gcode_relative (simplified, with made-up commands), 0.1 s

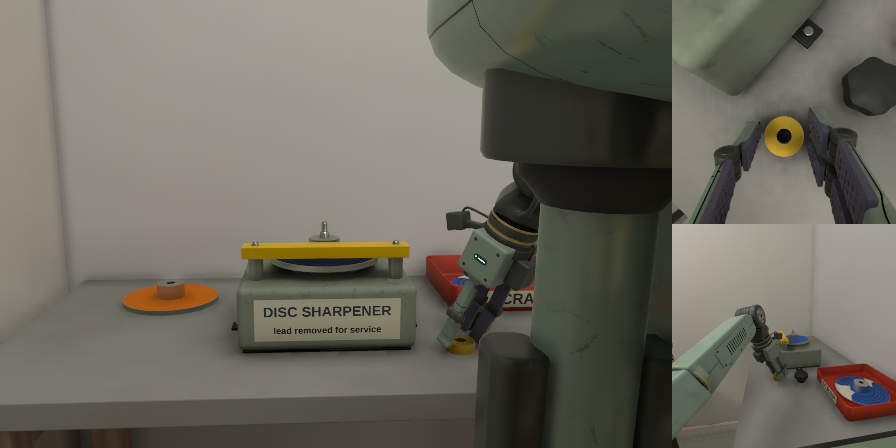R 617 67 28, 31 29 -91, 68 -73 0, 44. Camera -129 240 304, 98 -1 -18, -1 -100 0

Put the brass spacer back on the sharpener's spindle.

G91 G1 X0.0 Y0.0 Z0.0 A0.0 B0.0 C0.0 S24.7
